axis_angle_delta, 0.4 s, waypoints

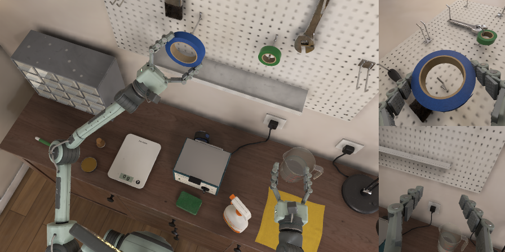R 550 -408 439, 97 21 -9, 21 -98 -1, 78. L 698 -11 662, 62 -57 55, -6 -72 -69, 107. Camera 142 -235 1442, 39 15 -91, 36 -93 0

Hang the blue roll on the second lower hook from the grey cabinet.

right position: 0.0 0.0 0.0
left position: 4.0 0.0 0.1; gripper: 9.4
